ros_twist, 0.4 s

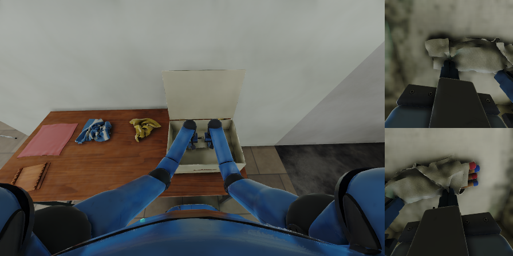R 541 -146 40, 0 0 -100, -1 -100 0, 4. L 542 -7 38, 0 0 -100, 0 -100 0, 3. Base. Camera 104 -3 833, 60 -2 -80, -4 -100 0

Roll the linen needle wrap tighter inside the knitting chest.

right_twist: {linear: {x: 0.000, y: 0.000, z: 0.000}, angular: {x: 0.00, y: 0.00, z: 0.00}}
right_gripper: {position: 0.002}
left_twist: {linear: {x: -0.002, y: 0.000, z: -0.010}, angular: {x: 0.00, y: 0.00, z: 0.00}}
left_gripper: {position: 0.003}
cmd_vel: {linear: {x: 0.000, y: 0.000}, angular: {z: 0.000}}
